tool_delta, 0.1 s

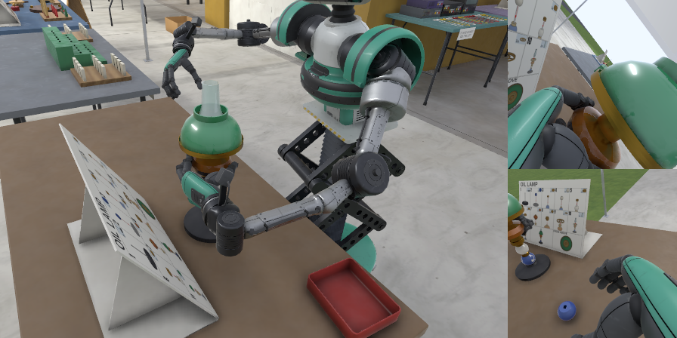R -185 414 1077, 50 72 -49, -70 0 -71, 72, tips 15 3 124, 21 90 125, 4 90 125, -12 91 122, -27 92 108. L -73 434 685, 25 1 97, 97 -1 -24, 89, tips 15 5 124, 24 -103 125, 6 -97 125, -10 -40 66, -21 -39 60. Base. Camera 618, 3 55 84, 100 -5 0

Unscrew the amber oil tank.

R500500500500500500501t500500500i500500500m500499500r500500500l500500500 L500499500503500500484t500489502i499503501m500504501r500500498l500500498 B500500500
